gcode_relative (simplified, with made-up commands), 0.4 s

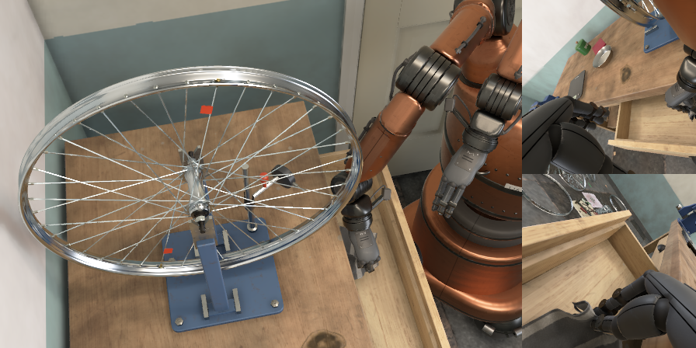R 525 -145 816, -1 -1 -100, 63 78 -1, 0, tips 12 32 106, 18 42 105, 7 44 106, -9 36 47. L 427 -43 1090, 0 0 -100, -100 0 0, 81, tips 13 10 103, 18 -89 104, 3 -89 105, -11 -90 102. Camera 1194 105 2245, -43 -35 -83, -57 82 -5

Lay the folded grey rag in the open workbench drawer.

T1 G91 G1 X28.6 Y27.8 Z-35.5
